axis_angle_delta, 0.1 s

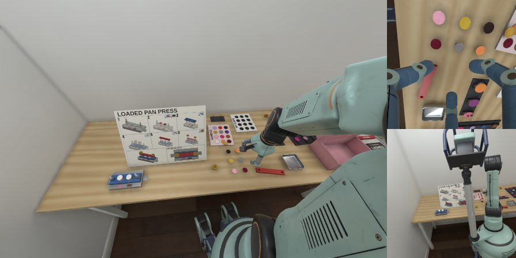R 236 -166 134, 12 -6 -99, 83 -54 13, 56, tips 0 -36 146, 31 18 147, -31 18 147. Base. Camera 49 185 659, 61 -21 -77, -33 -95 0

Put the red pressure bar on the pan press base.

position: -2.2 -4.6 -1.8; rotation: -0.64 0.03 0.77 3.5; gripper: 5.6; thumb: 0.0 0.0 0.0; index: 0.0 0.0 0.0; middle: 0.0 0.0 0.0
base: 0.0 0.0 0.0
